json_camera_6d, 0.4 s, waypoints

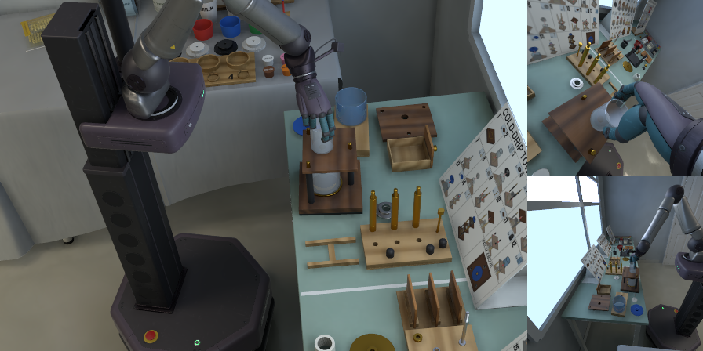R 148 -119 1847, 10 68 72, 32 67 -67, 51, tips 15 13 124, 24 78 126, 6 79 125, -10 42 56, -22 42 51. Base. Camera 1490, -10 -69 -72
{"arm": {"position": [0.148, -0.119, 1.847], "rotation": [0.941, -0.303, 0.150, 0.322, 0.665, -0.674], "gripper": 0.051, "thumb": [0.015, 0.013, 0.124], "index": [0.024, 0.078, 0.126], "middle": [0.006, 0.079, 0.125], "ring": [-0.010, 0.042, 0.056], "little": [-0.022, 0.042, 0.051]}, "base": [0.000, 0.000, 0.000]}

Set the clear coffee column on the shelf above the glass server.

{"arm": {"position": [0.147, -0.114, 1.852], "rotation": [0.940, -0.309, 0.143, 0.322, 0.669, -0.669], "gripper": 0.053, "thumb": [0.015, 0.010, 0.124], "index": [0.024, 0.080, 0.126], "middle": [0.006, 0.081, 0.125], "ring": [-0.010, 0.041, 0.056], "little": [-0.022, 0.042, 0.050]}, "base": [0.000, 0.000, 0.000]}
